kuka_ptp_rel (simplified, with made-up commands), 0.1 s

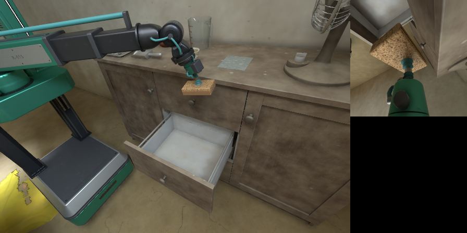R joints -27 92 129 118 -4 -66 41, 781 351 472, 41 13 -90, 19 96 23, 0. Torso joints 463. Camera 1015 -122 773, -47 60 -64, 84 54 -11

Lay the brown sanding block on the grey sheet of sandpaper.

PTP_REL {A1 -0.87, A2 1.25, A3 7.3, A4 7.2, A5 -0.69, A6 -1.77, A7 1.74}
